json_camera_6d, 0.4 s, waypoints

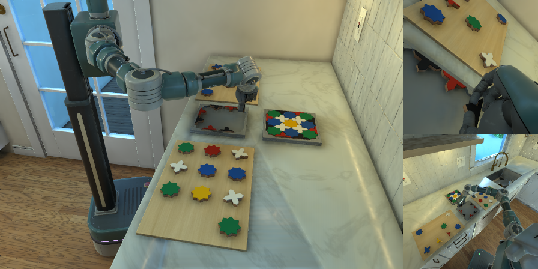R 146 -94 1135, 1 82 57, 17 -56 81, 4, tips 18 33 106, 18 60 108, 7 45 63, -10 43 56, -22 42 51. Base. Camera 610, -1 -82 -57
{"arm": {"position": [0.146, -0.094, 1.135], "rotation": [-0.985, -0.088, 0.149, 0.172, -0.565, 0.807], "gripper": 0.004, "thumb": [0.018, 0.033, 0.106], "index": [0.018, 0.060, 0.108], "middle": [0.007, 0.045, 0.063], "ring": [-0.010, 0.043, 0.056], "little": [-0.022, 0.042, 0.051]}, "base": [0.000, 0.000, 0.000]}

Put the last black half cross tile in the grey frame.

{"arm": {"position": [0.149, -0.077, 1.133], "rotation": [-0.983, -0.094, 0.155, 0.181, -0.565, 0.805], "gripper": 0.000, "thumb": [0.018, 0.039, 0.104], "index": [0.019, 0.054, 0.105], "middle": [0.007, 0.045, 0.063], "ring": [-0.011, 0.044, 0.055], "little": [-0.021, 0.041, 0.052]}, "base": [0.000, 0.000, 0.000]}
